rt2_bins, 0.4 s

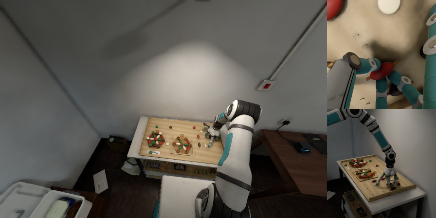R 601 -190 38, 0 0 -100, -1 -100 0, 18, tips 0 -16 145, 100 -32 140, 10 14 145, -10 13 145, -95 -31 142. Base. Camera 25 194 954, 70 7 -71, 10 -99 0

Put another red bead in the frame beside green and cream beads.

0 123 148 154 128 128 170 250 128 128 128 128 128 128 128 128 128 128 128 128 133 130 131 128 128 128
